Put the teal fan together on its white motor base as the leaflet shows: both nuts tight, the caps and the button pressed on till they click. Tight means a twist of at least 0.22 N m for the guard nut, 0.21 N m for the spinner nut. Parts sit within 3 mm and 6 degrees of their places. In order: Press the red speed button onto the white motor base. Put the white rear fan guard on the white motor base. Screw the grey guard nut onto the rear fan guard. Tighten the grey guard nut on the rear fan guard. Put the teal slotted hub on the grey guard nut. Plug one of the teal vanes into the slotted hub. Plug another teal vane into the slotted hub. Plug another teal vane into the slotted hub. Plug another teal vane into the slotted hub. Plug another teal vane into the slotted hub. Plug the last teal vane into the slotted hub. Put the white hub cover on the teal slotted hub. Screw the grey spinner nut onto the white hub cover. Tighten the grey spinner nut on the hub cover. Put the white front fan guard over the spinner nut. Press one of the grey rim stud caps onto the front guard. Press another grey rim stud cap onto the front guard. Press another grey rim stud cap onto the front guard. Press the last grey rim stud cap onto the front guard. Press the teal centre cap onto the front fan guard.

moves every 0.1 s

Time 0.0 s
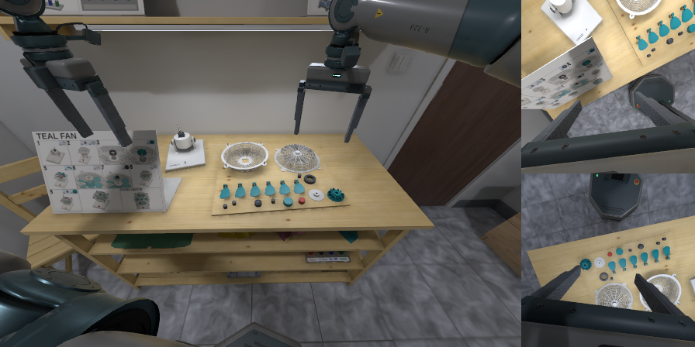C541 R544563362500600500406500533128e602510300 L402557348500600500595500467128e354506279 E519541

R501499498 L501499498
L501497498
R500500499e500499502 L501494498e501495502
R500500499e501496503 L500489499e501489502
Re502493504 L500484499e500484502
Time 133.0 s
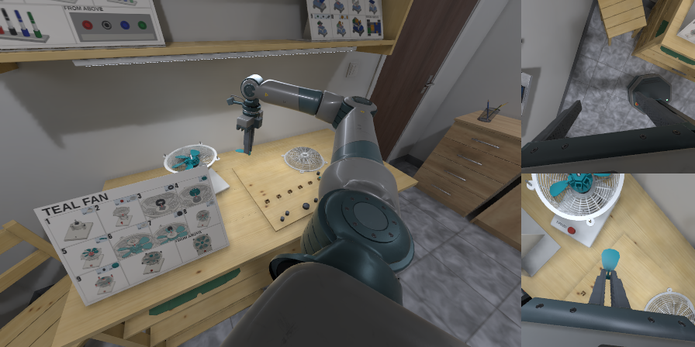C540 R484605414488599504553503585011e570551380 L358557164500600500556500583128e412506100 E444540

R444483506501561502500
R443486506501560502500
R442490506501560502500
R442493506502561501500
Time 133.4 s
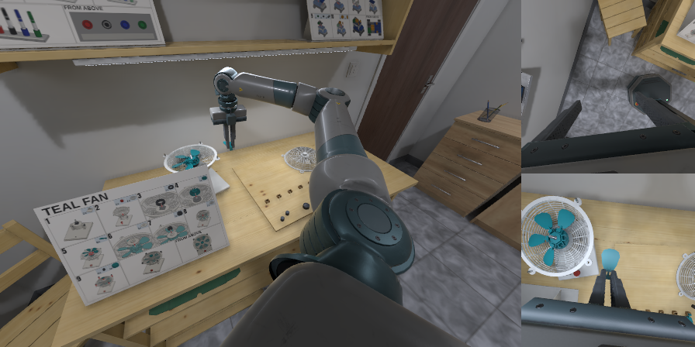C540 R465600416492599512595504531011e551547385 L359557164500600500556500583128e412506100 E444540

R443494506502561501500e428487506
R443494506502561501500
R443494505502561501500
R443496504502559501500
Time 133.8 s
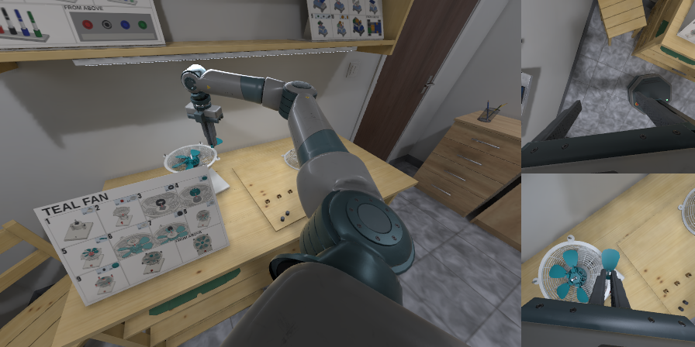C540 R446599418502599515592504462011e526543386 L359557164500600500556500583128e413506100 E444540

R446502503503552501500
R451509503503541501500
R467520502502526500500
R483528501
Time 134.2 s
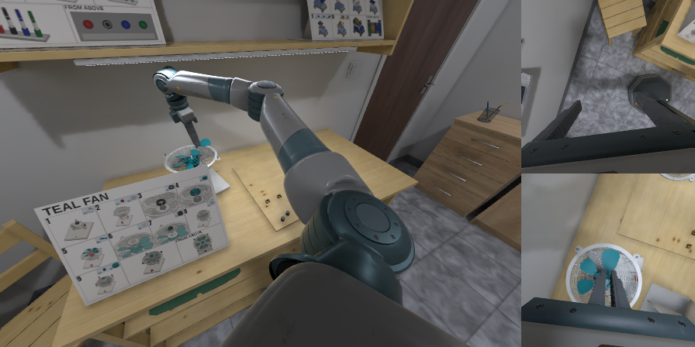C540 R429601419509599514561505421011e503543383 L359557164500600500556500583128e413506100 E444540

R495529501
R500523500
R501516500500500501500
R501510500
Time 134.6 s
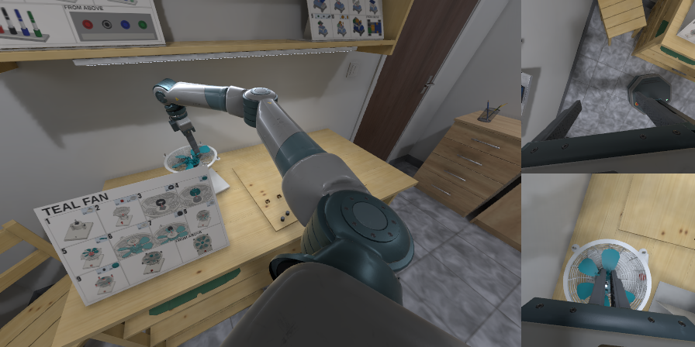C540 R427609419510599514558506419011e501547383 L359557164500600500556500583128e413506100 E444540

hold
R501502500
hold
hold
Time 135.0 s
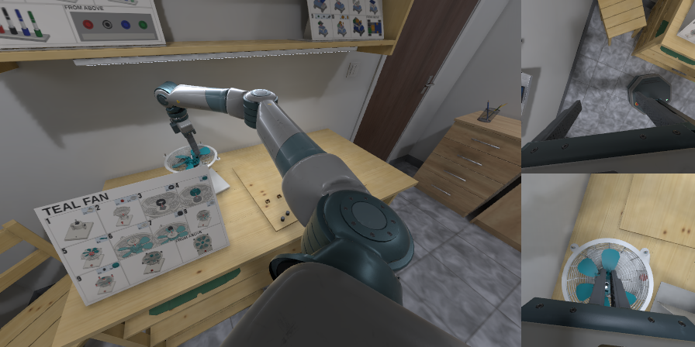C540 R427612420509599514558506419011e502548383 L359557164500600500556500583128e413506100 E444540

R501500499
hold
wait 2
R502500500500500501500
R502502501500500502500
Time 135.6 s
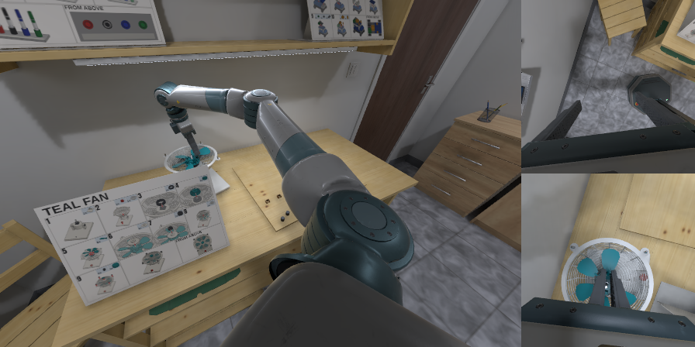C540 R427612419509599514558506419011e502548383 L359557164500600500556500583128e413506100 E444540

R503505501
R502507501
R501507500
R501506500
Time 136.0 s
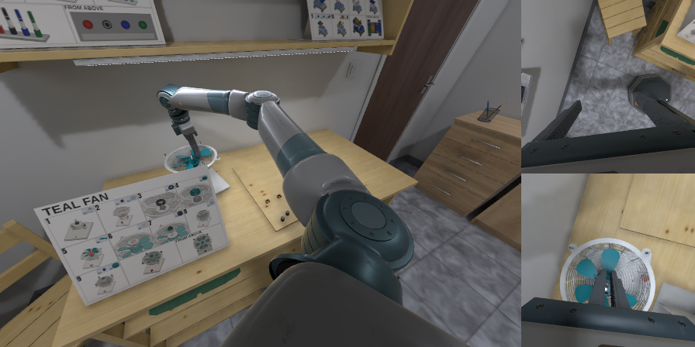C540 R427614420508599514558507419011e503549383 L359557164500600500556500583128e413506100 E444540

R501506500
R501506500
R501505500
R501503499
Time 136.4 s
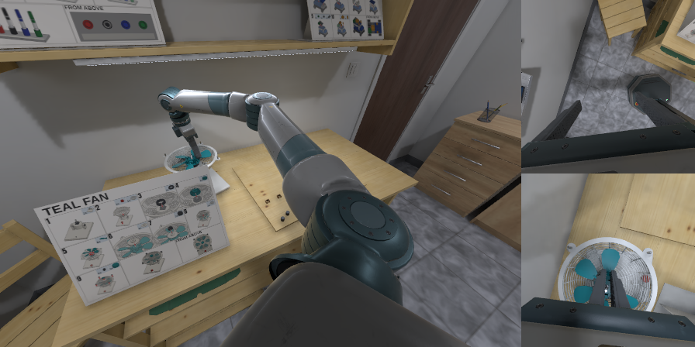C540 R427616420508599514558507419011e503550383 L359557164500600500556500583128e413506100 E444540

hold
hold
hold
R501500500500500500510
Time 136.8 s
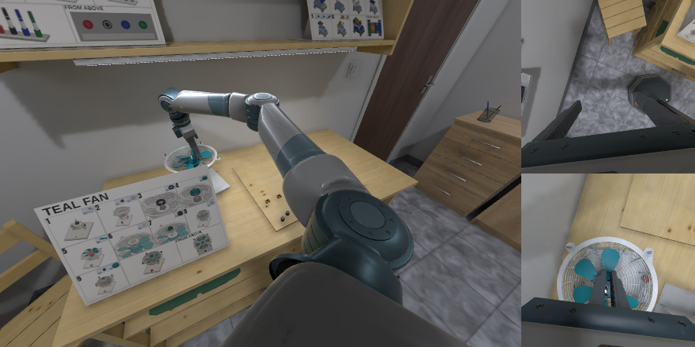C540 R427617420508599514558507419011e503550383 L359557164500600500556500583128e413506100 E444540

R501500500500500500508
hold
R501499500
R501496500
R501490500
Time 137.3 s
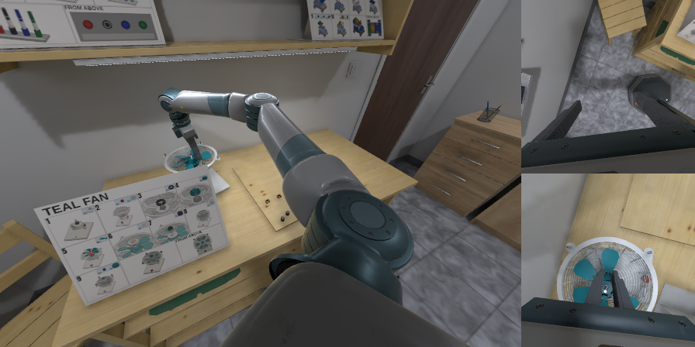C540 R427617420508599514558507419019e503550383 L359557164500600500556500583128e413506100 E444540

R503480499
R505469499
R515463499499498500500
R530462499499494501500
